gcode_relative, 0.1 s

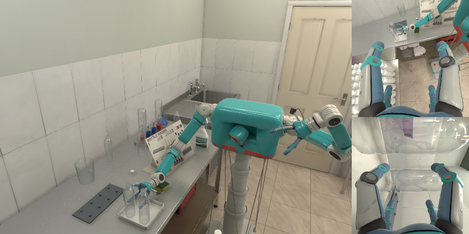R 664 -443 97, 99 -11 0, -8 -71 70, 109, tips 0 -61 123, 61 0 123, 0 62 123, -61 0 123. L 456 227 534, 7 -74 -67, -86 -39 34, 126, tips 0 73 123, 73 0 123, 0 -73 123, -73 0 123. Base. Camera 1529 240 1041, -82 -41 -39, -45 89 1

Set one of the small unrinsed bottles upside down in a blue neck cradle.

T1 G91 G1 X10.9 Y-0.7 Z0.1 A0.0 B0.0 C0.0 S108.5
